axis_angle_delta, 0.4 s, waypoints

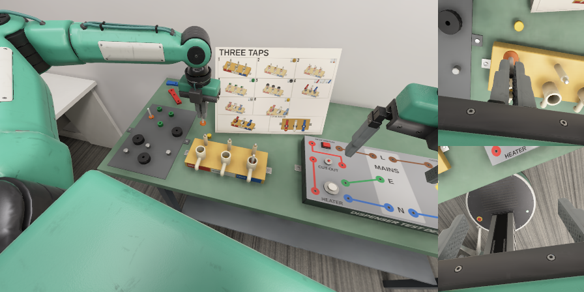R 395 -155 288, 0 0 -100, 0 -100 0, 110. L 503 273 137, 0 0 -100, 18 -98 0, 5. Base. Head 25 52. Camera 122 33 544, 55 26 -79, 43 -90 0

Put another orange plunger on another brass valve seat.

right position: 0.0 0.0 0.0; rotation: 0.57 -0.82 -0.02 0.1
left position: -5.1 -8.7 -0.6; rotation: -0.69 0.70 -0.20 0.2; gripper: 0.1
base: 0.0 0.0 0.0
